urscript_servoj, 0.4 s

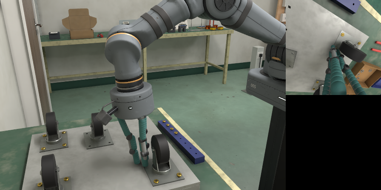R joints -47 48 54 68 -19 76 86, 605 120 826, -11 4 -99, -94 33 12, 14. Torso joints 695. Base. Camera 754 651 1215, -26 -90 -36, -96 29 -2
servoj([-0.8156, 0.8309, 0.9442, 1.1828, -0.3268, 1.3272, 1.5037])
rq_move(227)
set_torso([0.695])
set_base([0.000, 0.000, 0.0000])

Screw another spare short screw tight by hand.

servoj([-0.8857, 0.9420, 0.9462, 1.1752, -0.2923, 1.3117, 1.8405])
rq_move(206)
set_base([0.000, 0.000, -0.0004])
